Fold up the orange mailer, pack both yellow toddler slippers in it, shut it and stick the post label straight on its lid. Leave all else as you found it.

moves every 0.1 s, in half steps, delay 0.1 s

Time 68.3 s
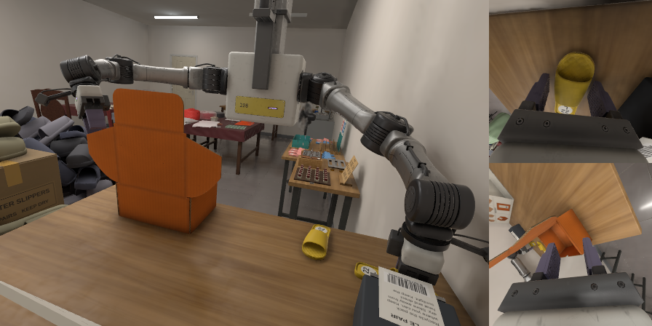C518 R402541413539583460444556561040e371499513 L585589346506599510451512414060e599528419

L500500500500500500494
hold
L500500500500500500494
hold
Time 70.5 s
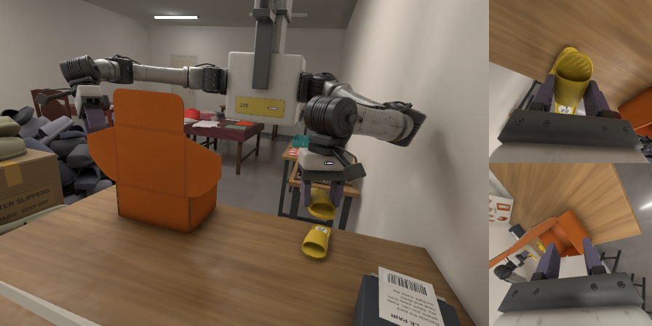C518 R402541414539583460444556561040e371499512 L540559371504600499402504517050e604520419

L424494541494594500500
L420494542494594500500
L417494543496592499500
L403494541496586499500
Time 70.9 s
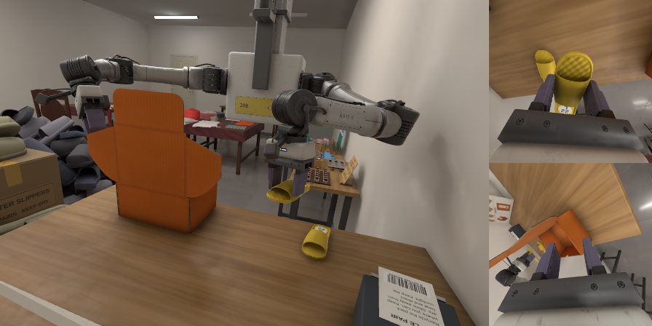C518 R402541414539583460444556561040e371499513 L523558380501600492435507576050e597519416

L386498540496576499500
L374500535497562497500
L372502531495548496500e392492488
L372502528495540496500e387486494
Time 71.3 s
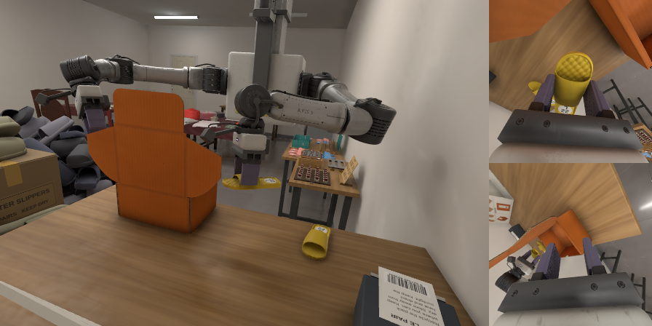C518 R402541413539583460444556561040e371499513 L498558389498599489478510597050e577519413

L372502528494538498500
L372502528496538499500
L375502528497538497500
L379502526495536496500
